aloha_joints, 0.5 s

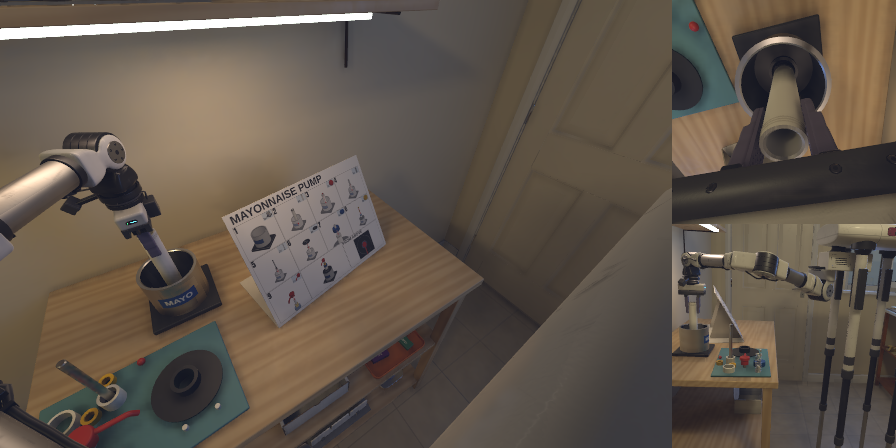R joints -43 108 95 78 71 89 -122, 832 33 200, 0 0 -100, 100 -4 0, 35. Torso joints 685. Base. Camera 240 -49 635, 62 -44 -65, -58 -82 0
[-0.749, 1.879, 1.665, 1.362, 1.244, 1.547, -2.125, 0.32, 0.685, 0.000, 0.000, 0.000]

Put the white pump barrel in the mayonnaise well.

[-0.753, 1.869, 1.673, 1.374, 1.253, 1.532, -2.130, 0.22, 0.685, 0.000, 0.000, 0.000]
